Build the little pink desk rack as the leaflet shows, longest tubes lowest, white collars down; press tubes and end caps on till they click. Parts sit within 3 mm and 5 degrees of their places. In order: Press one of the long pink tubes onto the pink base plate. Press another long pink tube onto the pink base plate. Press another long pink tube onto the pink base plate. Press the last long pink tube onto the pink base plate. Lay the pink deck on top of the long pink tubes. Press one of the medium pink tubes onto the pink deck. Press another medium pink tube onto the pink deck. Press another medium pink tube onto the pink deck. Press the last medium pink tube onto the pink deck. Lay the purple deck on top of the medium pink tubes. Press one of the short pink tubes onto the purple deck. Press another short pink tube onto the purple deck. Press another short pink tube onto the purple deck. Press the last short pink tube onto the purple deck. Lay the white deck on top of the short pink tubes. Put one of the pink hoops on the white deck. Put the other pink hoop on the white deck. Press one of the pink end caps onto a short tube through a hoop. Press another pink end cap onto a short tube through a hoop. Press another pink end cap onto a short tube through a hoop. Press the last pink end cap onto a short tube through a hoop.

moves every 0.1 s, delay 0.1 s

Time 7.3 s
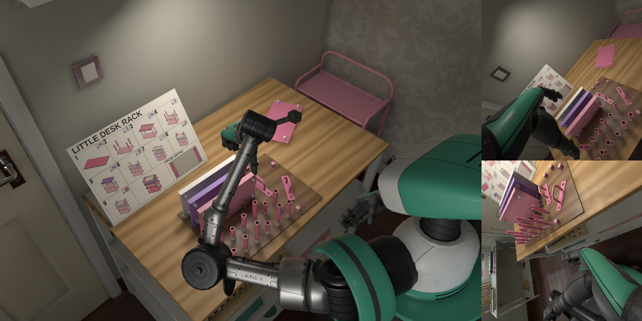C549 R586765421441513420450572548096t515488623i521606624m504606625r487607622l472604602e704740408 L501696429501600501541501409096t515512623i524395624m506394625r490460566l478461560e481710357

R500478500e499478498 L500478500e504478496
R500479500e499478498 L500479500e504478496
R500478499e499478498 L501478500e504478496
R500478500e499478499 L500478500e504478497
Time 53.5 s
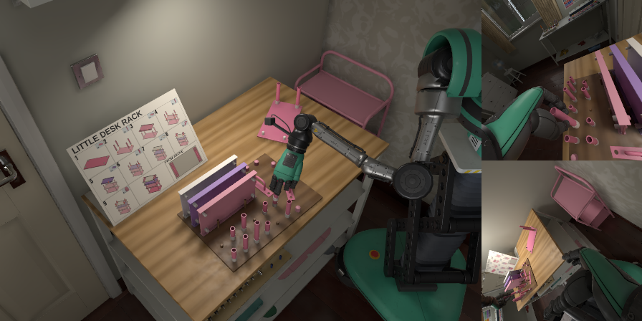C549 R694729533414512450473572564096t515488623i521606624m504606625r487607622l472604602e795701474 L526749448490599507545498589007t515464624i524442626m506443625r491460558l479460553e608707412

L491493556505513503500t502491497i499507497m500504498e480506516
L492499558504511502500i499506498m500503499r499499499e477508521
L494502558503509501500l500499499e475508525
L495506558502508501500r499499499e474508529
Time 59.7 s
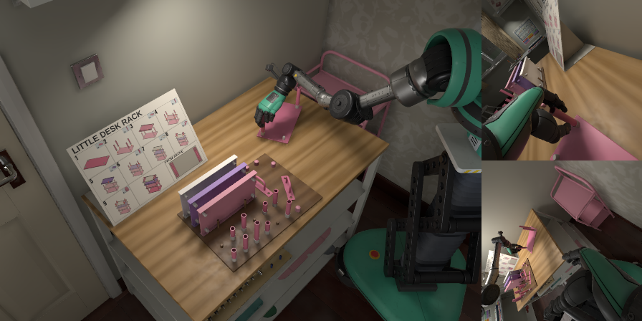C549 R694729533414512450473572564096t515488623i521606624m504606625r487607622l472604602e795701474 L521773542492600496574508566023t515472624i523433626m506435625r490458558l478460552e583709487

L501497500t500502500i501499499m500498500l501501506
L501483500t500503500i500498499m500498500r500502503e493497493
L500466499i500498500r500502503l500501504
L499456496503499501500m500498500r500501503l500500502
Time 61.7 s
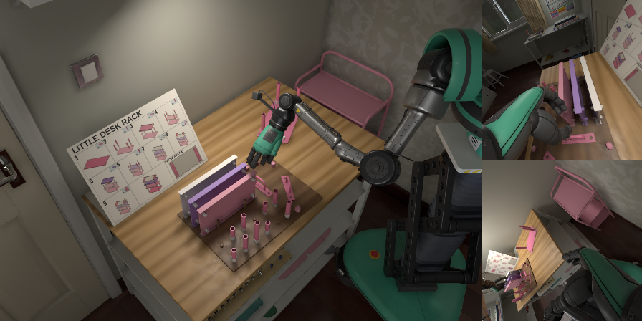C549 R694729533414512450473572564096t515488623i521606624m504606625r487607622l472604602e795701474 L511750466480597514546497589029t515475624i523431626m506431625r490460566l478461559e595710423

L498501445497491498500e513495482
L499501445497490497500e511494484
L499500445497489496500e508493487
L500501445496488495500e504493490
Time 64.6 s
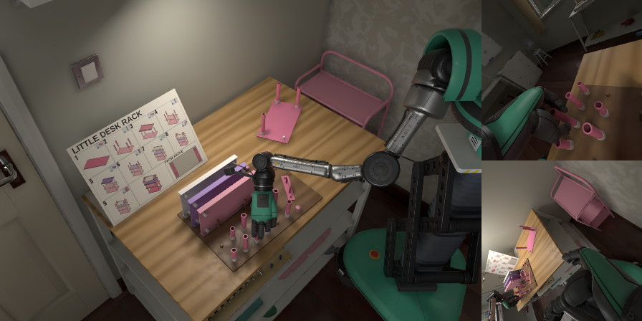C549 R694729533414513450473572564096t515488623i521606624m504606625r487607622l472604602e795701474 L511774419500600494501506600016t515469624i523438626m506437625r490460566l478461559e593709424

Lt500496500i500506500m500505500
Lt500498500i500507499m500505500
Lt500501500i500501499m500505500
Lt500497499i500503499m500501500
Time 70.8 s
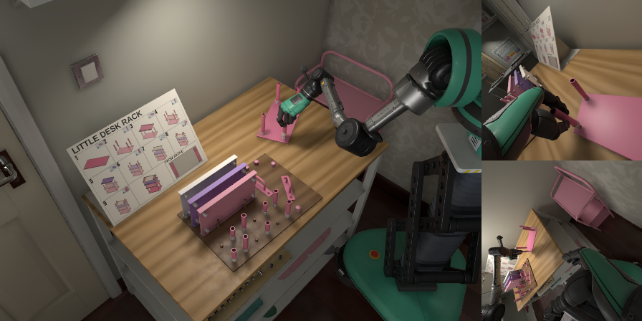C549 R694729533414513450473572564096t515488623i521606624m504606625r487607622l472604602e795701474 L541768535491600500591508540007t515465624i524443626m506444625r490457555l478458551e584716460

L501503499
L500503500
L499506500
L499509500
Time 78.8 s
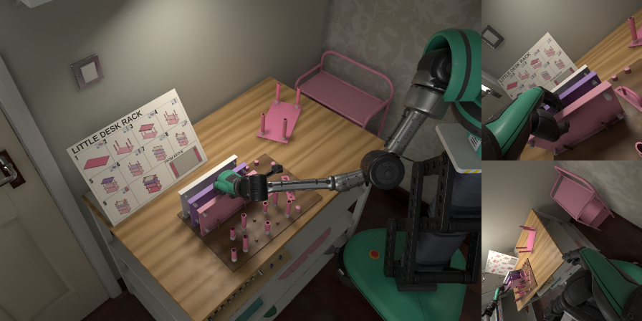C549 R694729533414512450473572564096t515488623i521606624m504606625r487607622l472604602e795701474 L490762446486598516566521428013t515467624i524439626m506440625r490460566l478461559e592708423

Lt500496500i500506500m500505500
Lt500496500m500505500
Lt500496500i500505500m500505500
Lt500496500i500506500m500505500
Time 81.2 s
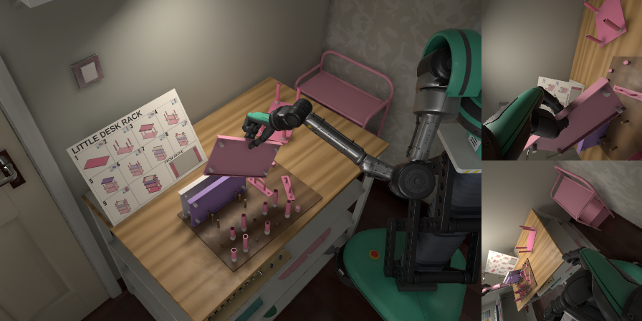C549 R694729533414512450473572564096t515488623i521606624m504606625r487607622l472604602e795701474 L508723465445581478531495405000t515460623i519447624m507448625r490458556l478458551e608704409

L526502534486514513500
L527506537486514513500i502519491m500513492
L527507539486515513500
L527509541486515512500t501469484i501518492
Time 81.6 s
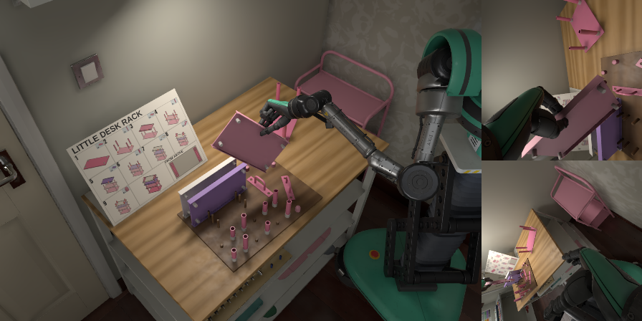C549 R694729533414513450473572564096t515488623i521606624m504606625r487607622l472604602e795701474 L518724480427564476514479403000t515460623i523448625m507447625r490457555l478458551e611705408

L527510543486516512500i498511495m498517490
L527512545486516511500i497508497m497518489
L527513546486516511500
L526514546486516510500e483508517
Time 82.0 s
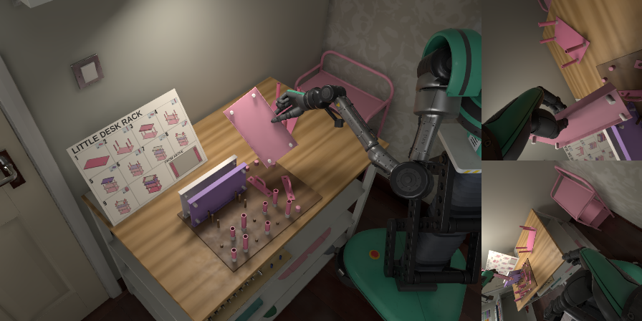C549 R694729533414513450473572564096t515488623i521606624m504606625r487607622l472604602e795701474 L529729498413546482498460408000t514460623i524447625m507446625r490457555l478458551e606707412

L525515547485517510500i497511495
L524515548485517509500
L523516548484517508500
L521516547484516507500
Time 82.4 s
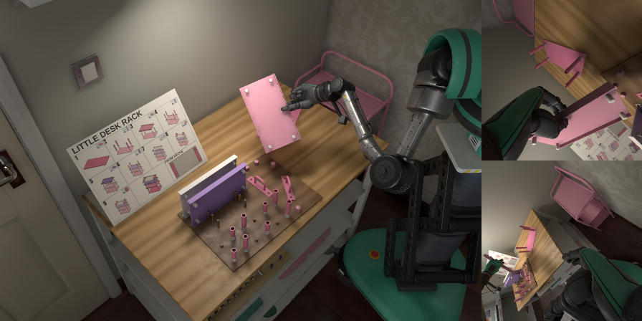C549 R694729533414513450473572564096t515488623i521606624m504606625r487607622l472604602e795701474 L538734519405531496484440421000t514460623i524447625m507446625r490457555l478458551e596710422

L520516546483516507500t503470485
L518515545483516506500
L517515543482516506500
L515514540482515506500e480501543
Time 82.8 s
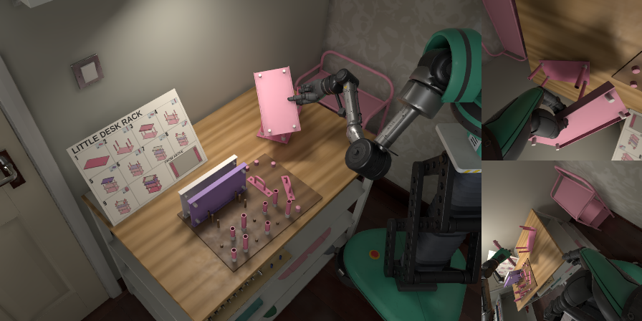C549 R694729533414513450473572564096t515488623i521606624m504606625r487607622l472604602e795701474 L546740538403522510476421443000t515460623i524447625m507446625r490457555l478458551e583711438

L513513537481514506500
L511512533481513506500
L509510528480513506500
L507509523480512506500
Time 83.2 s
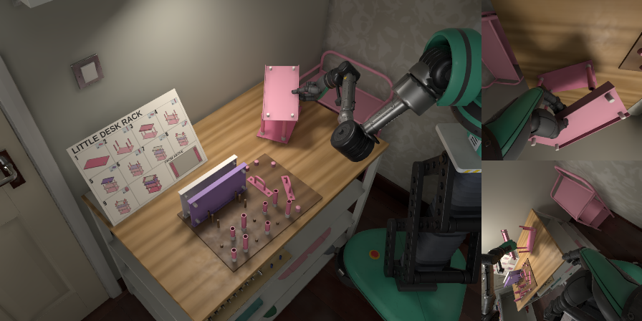C549 R694729533414513450473572564096t515488623i521606624m504606625r487607622l472604602e795701474 L550745552404517523476407472000t515460623i524447625m507446625r490457555l478458550e578710455

L505508518480511507500
L504509513481510508500
L503510508483509507500
L501512504490506504500
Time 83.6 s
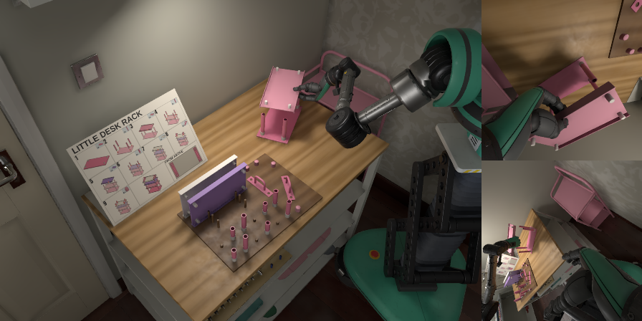C549 R694729533414513450473572564096t515488623i521606624m504606625r487607622l472604602e795701474 L552749558406515532485401501000t515460623i524447625m507447625r490457555l478458551e577710466

L500513501t504470484m497519488
L501509499
L501504499500500500500
hold
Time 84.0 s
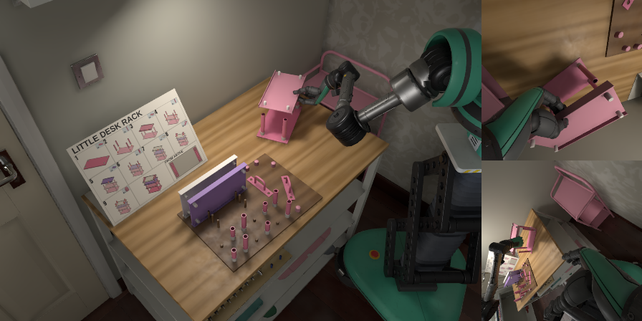C549 R694729533414513450473572564096t515488623i521606624m504606625r487607622l472604602e795701474 L552753559407515533486401505000t515460623i524447625m507447625r490457555l478458550e578710467

hold
hold
L499504499501501500500
L498508498
L498511497501502500500
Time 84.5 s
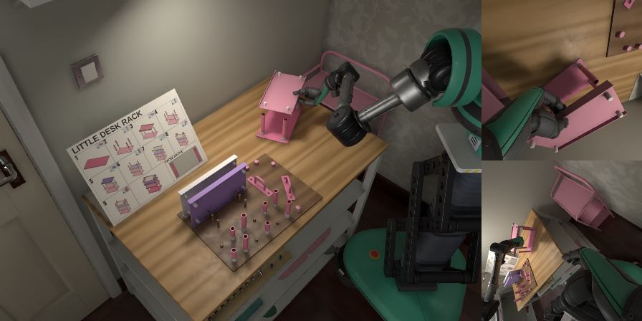C549 R694729533414512450473572564096t515488623i521606624m504606625r487607622l472604602e795701474 L551755558407515534486401505000t515460623i524446625m507447625r490457555l478458550e578710466

L498510497502502500500
L499510498
L499510500
L501510500
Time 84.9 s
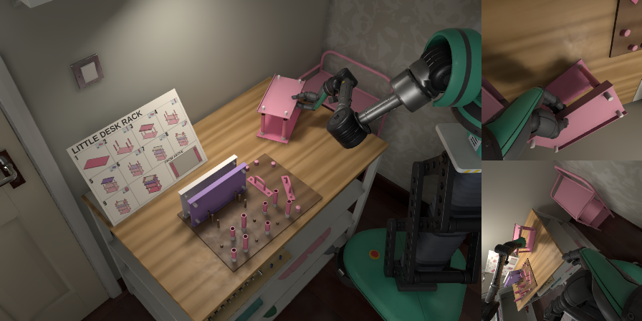C549 R694729533414513450473572564096t515488623i521606624m504606625r487607622l472604602e795701474 L551759558408514536486401503000t515460623i524446625m507447625r490457555l478458551e578710465

L501509500
L501508500
L500508500
L500505500
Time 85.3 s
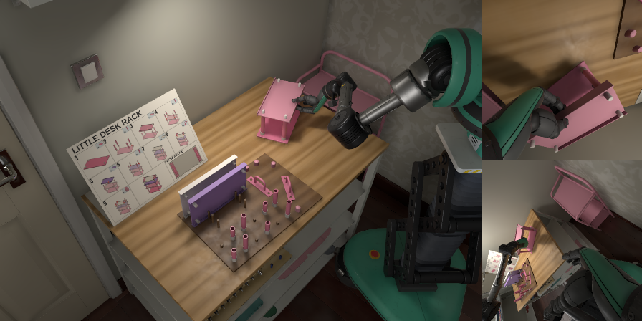C549 R694729533414513450473572564096t515488623i521606624m504606625r487607622l472604602e795701474 L551763558408514536486401503000t515460623i524446625m507447625r490457555l478458551e579711465

L500503500
hold
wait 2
L500501499
L500500499t503476490i498508497m498513493
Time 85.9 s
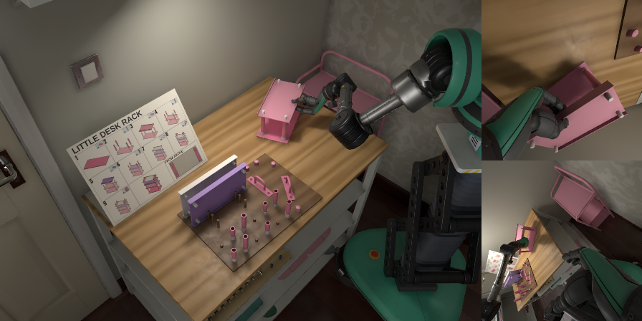C549 R694729533414512450473572564096t515488623i521606624m504606625r487607622l472604602e795701474 L551763558408514536486401503000t515460623i524447625m507447624r490457555l478458550e579712465

Lt501492497i499503499m499505498
L500500500t500501500i500499500m501500500
Lt500501500i500499500m501499500
Lt500501500i500498500m501498500
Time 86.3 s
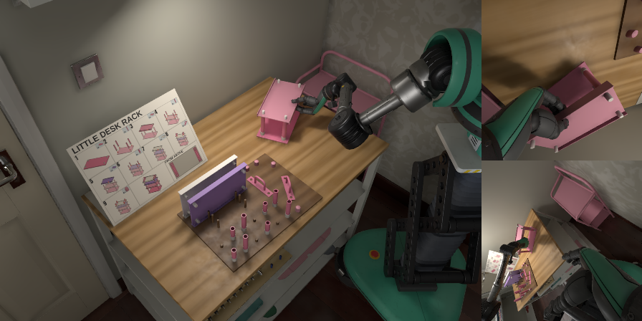C549 R694729533414512450473572564096t515488623i521606624m504606625r487607622l472604602e795701474 L551763558408515536486401503001t515462624i524446625m506446625r490457555l478458550e579711465

Lt500502500i500498500m500498500
Lt500505500i500494500m500493500r500501501l500501501
Lt500511500i500489500m500488500r500501502l501503503
Lt500509500r500501505l500501504
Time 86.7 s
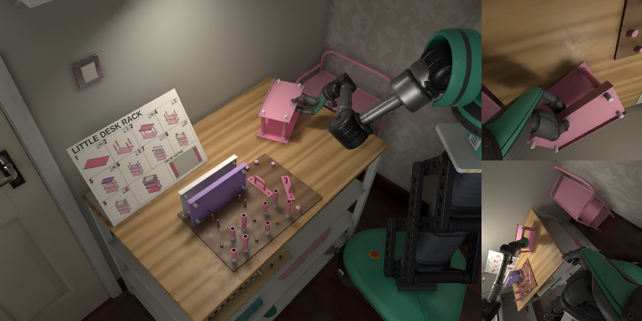C549 R694729533414512450473572564096t515488623i521606624m504606625r487607622l472604602e795701474 L551763558408514536486401503013t515468624i524440625m506439625r490458556l478459552e579711465

Li500493500r500501504l501502504
Lt500502501i500497501r500501506l501501505
Lr500501505l501501504
L501500499r500501505l500500504
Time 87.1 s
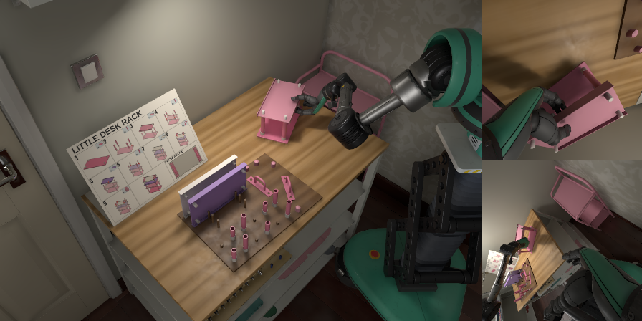C549 R694729533414513450473572564096t515488623i521606624m504606625r487607622l472604602e795701474 L551763558408514536486401503026t515474624i524433626m507433625r490459563l479461557e579711465

L506499497r500500502l500500502
L513499495r500500502e505505496
L520499493
L522500492
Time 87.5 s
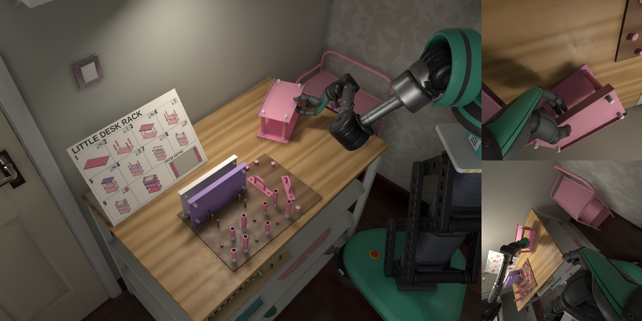C549 R694729533414512450473572564096t515488623i521606624m504606625r487607622l472604602e795701474 L555763556408514536486401503026t515474625i524433626m507433625r490460566l479461559e580713464

L515500494
hold
hold
hold
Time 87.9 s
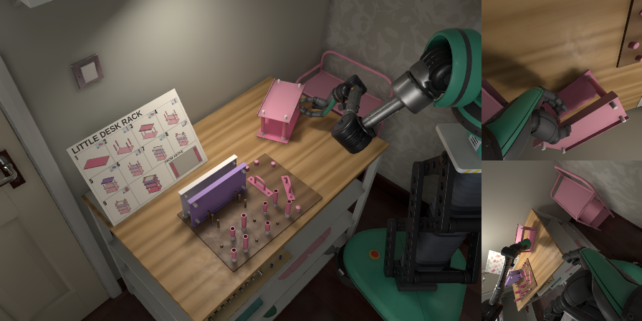C549 R694729533414512450473572564096t515488623i521606624m504606625r487607622l472604602e795701474 L559763555408514536486401503026t515474625i524433626m507433625r490460566l479461559e581714463

hold
L507497496502496495500t500501500i500498500m500498501
L513494491504491490500
L513492486506488487500
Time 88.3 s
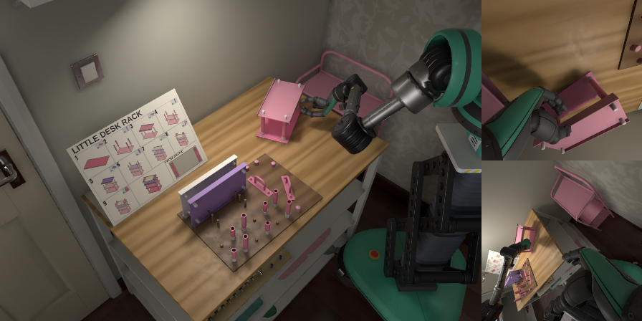C549 R694729533414512450473572564096t515488623i521606624m504606625r487607622l472604602e795701474 L562762553407520532479402499028t515474625i524431626m507431626r490460566l479461559e582714462

L508492483506488486500
L502490479506488486500
L498489475506488486500
L494487471506487486500
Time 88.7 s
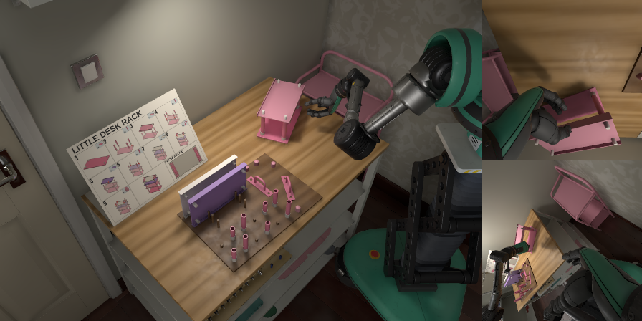C549 R694729533414512450473572564096t515488623i521606624m504606625r487607622l472604602e795701474 L564759544409536519461409486029t514475625i524431626m507431626r490460566l479461559e582714454

L491486467506487487500
L488485463506487487500e506494462
L486485461506487487500e510494459
L483484458506488487500e514493459
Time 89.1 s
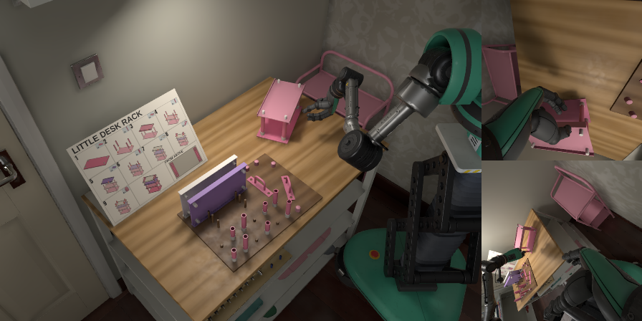C549 R694729533414512450473572564096t515488623i521606624m504606625r487607622l472604602e795701474 L560754529415553507448420470029t514475625i524431626m507431626r490460566l479461559e584711439

L481483456506488487500e518493459
L480483454506487486500
L479484453505487486500
L477485452505488487500
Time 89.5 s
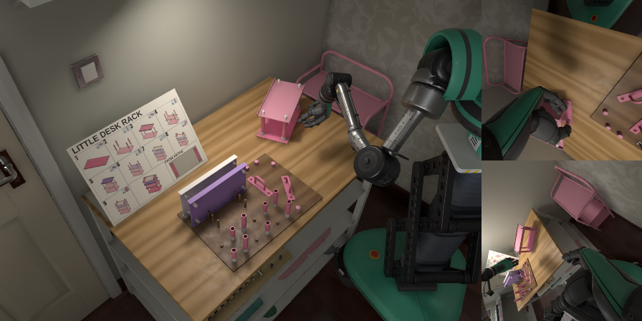C549 R694729533414512450473572564096t515488623i521606624m504606625r487607622l472604602e795701474 L553748510427569499440435453029t514475625i524431626m507431626r490460566l479461559e592708422

L477485452505488487500
L477486452506487487500
L477488453506487487500e518498487
L477490454505488486500e514499491
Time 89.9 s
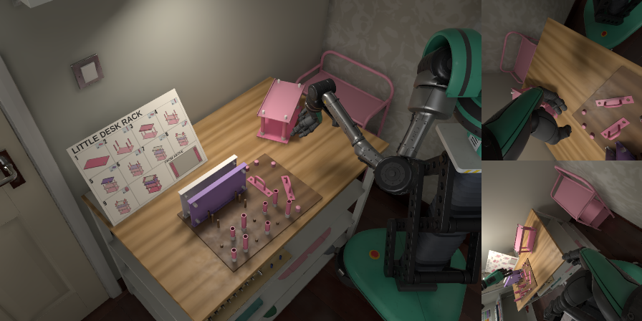C549 R694729533414512450473572564096t515488623i521606624m504606625r487607622l472604602e795701474 L544743490442582495438452437029t514475625i524431626m507431626r490460566l479461559e601706414

L477492456505488486500
L478495458505488486500
L479499460506487486500
L481502464506487486500
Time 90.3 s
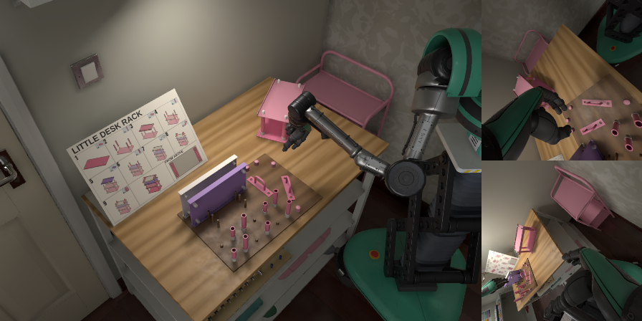C549 R694729533414513450473572564096t515488623i521606624m504606625r487607622l472604602e795701474 L536741473461592494442471424029t514475625i524431626m507431626r490460566l479461559e603705412

L483505467506488487500
L484510471505488487500
L486516475505488486500
L488522480506488486500
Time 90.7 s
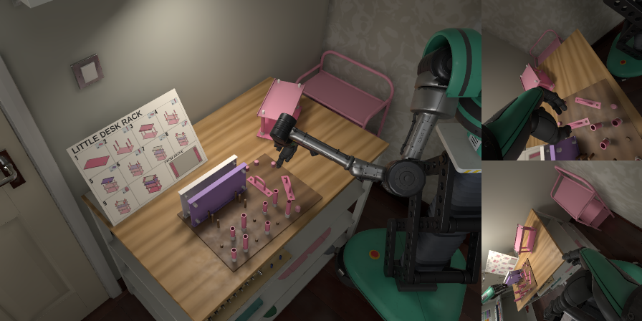C549 R694729533414512450473572564096t515488623i521606624m504606625r487607622l472604602e795701474 L531745460481598498452489413029t514475625i524431626m507431626r490460566l479461559e601705413

L490528483506488487500
L493535488505488487500
L496538493505490489500
L498529497503494493500
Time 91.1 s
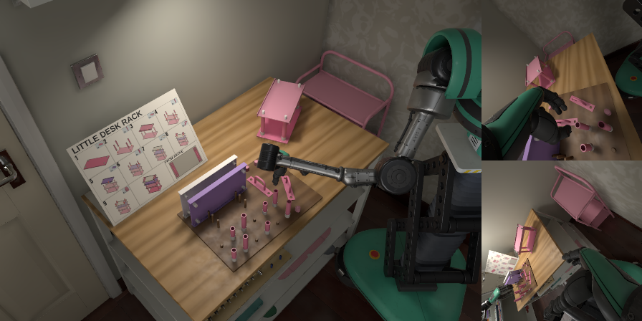C549 R694729533414513450473572564096t515488623i521606624m504606625r487607622l472604602e795701474 L528759456500600505466504406029t514475625i524431626m507431626r490460566l479461559e598707417

L499517499
L500507500
L500503500
L500501500
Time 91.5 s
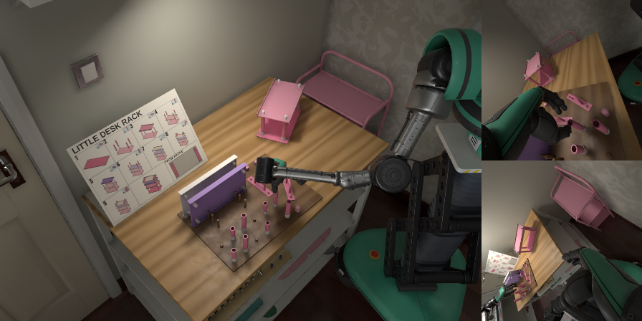C549 R694729533414513450473572564096t515488623i521606624m504606625r487607622l472604602e795701474 L528764455502600506468506405029t514475625i524431626m507431626r490460566l479461559e597708419

hold
hold
L499508500t501496499i500503499m500502499
L499517499t501492498i500505499m500504498r500500498l500500499
L500523499t501497499i500502499m500502499r500500499l500500501
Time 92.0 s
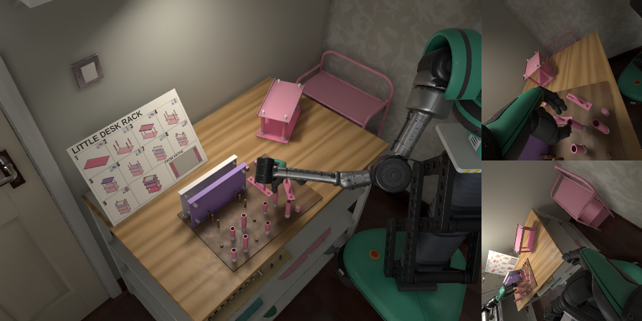C549 R694729533414513450473572564096t515488623i521606624m504606625r487607622l472604602e795701474 L528766455502600505468506405026t515473624i524432625m507432625r490460566l479461559e596708420

L500525500t500495499i500502499m500503499r500500499l500500499
L500526500t501492498i499504499m499504499r500500497l501500498
L500524500t501489497i499505499m499505498
L500515500m500504499r500500497l501499497
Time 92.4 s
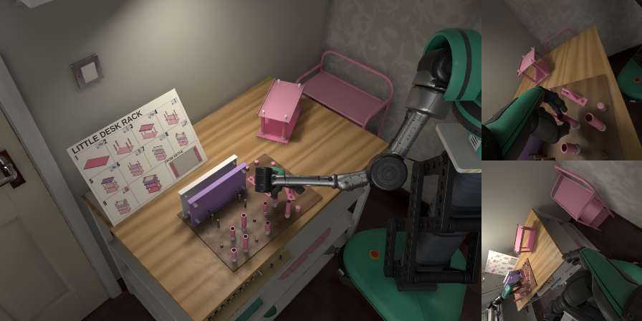C549 R694729533414513450473572564096t515488623i521606624m504606625r487607622l472604602e795701474 L528776455502600505468506405014t516465622i523437624m506436624r490460564l479461558e595710423

Lt499510503i501497502m500497502r500500502l500500502
Lt498513504i501495502m501496503r500500502l500500502
Lt499508502i501496501r500500503l500500503
L500500500t500493499i500503499m500504499r500500501l500499500
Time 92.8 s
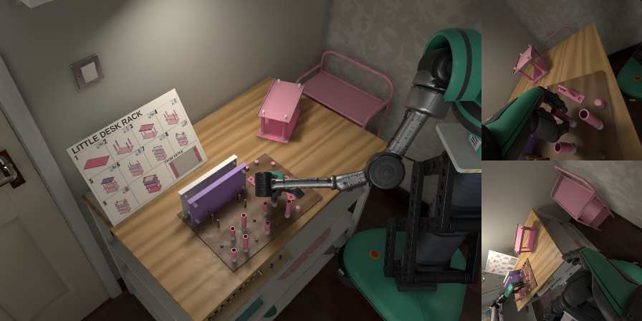C549 R694729533414512450473572564096t515488623i521606624m504606625r487607622l472604602e795701474 L528779455502600505468506405022t515472625i524434626m506434626r490460564l479461559e595710423

Lt501484496i499508498m499508497r500500497l500500498
Lt500495500i500505500m500506499r500500501l500500501
Lt500501501i500503501m500503501
Lt500501500i500499500m500499500l500500501
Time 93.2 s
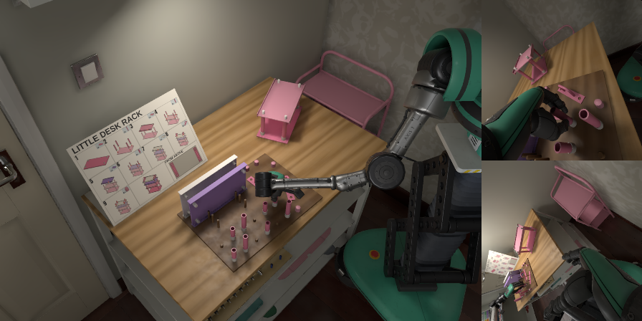C549 R694729533414512450473572564096t515488623i521606624m504606625r487607622l472604602e795701474 L528779455502600505468506405011t515465624i524439625m506439625r491460564l479461559e595710423

Lt501493498i499501499m500501499r499500498l500500498
Lt501491497
L500497501t500495498r500500497l501500497
L500483508i500502499m500502499r500500497
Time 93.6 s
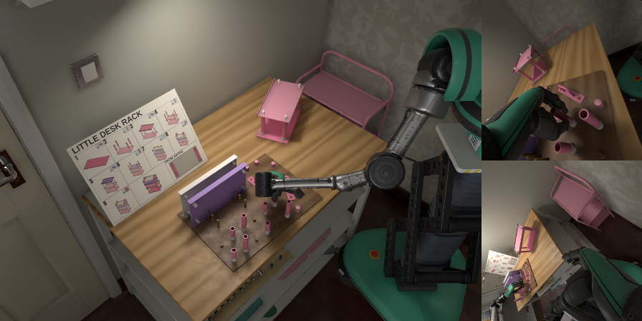C549 R694729533414513450473572564096t515488623i521606624m504606625r487607622l472604602e795701474 L528779455502600505468506405010t516463623i523438625m506438625r490460564l479461558e595710423

L500468518500499500500t500496499i500503499m500503499l501499498
L500465533498494499500t500494498i500503499m500504498r500500497l501499498
L500470546496490497500t501493498i499504499r500500497l500500498
L500474554496489496500t501492497m500504498l500500498
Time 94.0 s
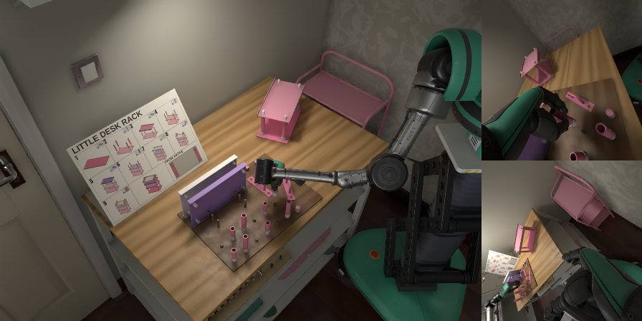C549 R694729533414513450473572564096t515488623i521606624m504606625r487607622l472604602e795701474 L528768464503600503473504404009t515463623i524439624m506439624r490460561l479460555e596711423

L500475555496489496500r500499497l500500498
L502477555497490497500t500491497m500504499l500499498
L502478555498491497500l500499498
L503478555498492498500m499505499r500499499
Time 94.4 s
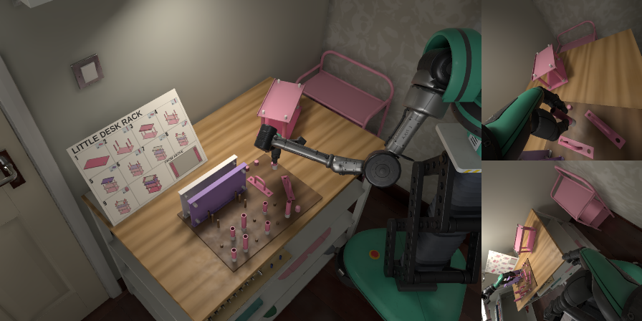C549 R694729533414513450473572564096t515488623i521606624m504606625r487607622l472604602e795701474 L528758487507600498487499401009t516463623i523439625m506439624r490459558l479460552e592712429

L503478555498492498500i500505499m499506498l500499499
L504479555499493499500r499499499
L504480555500493499500r499499499
L504480555500493499500t501490497
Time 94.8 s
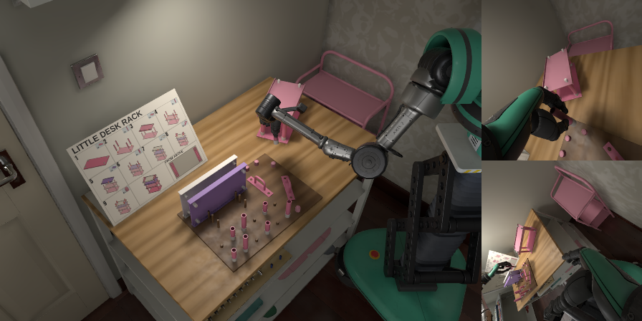C549 R694729533414513450473572564096t515488623i521606624m504606625r487607622l472604602e795701474 L529749509511599496498497400008t515463623i524440625m506440625r490458557l478458551e586713439

L504481555500493499500e485500532
L505482556500493499500
L505482556500493500500
L506482556501494501500
